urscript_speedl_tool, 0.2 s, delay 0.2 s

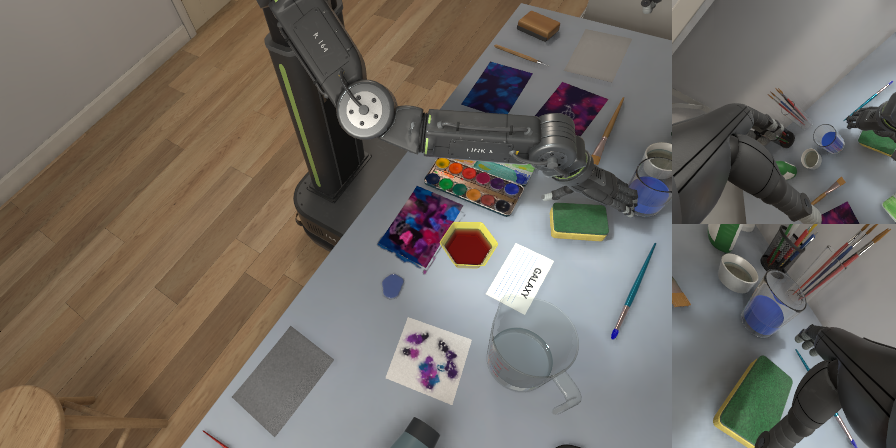R 344 773 479, -1 100 0, 98 0 -18, 81, tips 12 -29 91, 18 108 91, 3 109 92, -11 107 91, -25 102 73. L 337 463 635, 0 100 0, -81 0 58, 81, tips 13 10 103, 18 -89 104, 3 -90 105, -11 -90 102, -24 -88 86. Camera 1596, -13 84 52, 99 15 0

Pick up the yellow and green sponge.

speedl(in_tool([-0.001, 0.002, 0.052, 0.00, 0.00, 0.00]), a=5) # right
rq_move(0) # right
set_thumb([0.003, -0.008, -0.005]) # right
set_index([0.000, 0.000, 0.000]) # right
set_middle([0.000, 0.000, 0.000]) # right
set_ring([0.000, 0.000, 0.000]) # right
set_little([0.000, 0.000, 0.000]) # right
speedl(in_tool([0.000, 0.000, 0.000, 0.00, 0.00, 0.00]), a=5) # left
rq_move(0) # left
set_thumb([0.000, 0.000, 0.000]) # left
set_index([0.000, 0.000, 0.000]) # left
set_middle([0.000, 0.000, 0.000]) # left
set_ring([0.000, 0.000, 0.000]) # left
set_little([0.000, 0.000, 0.000]) # left
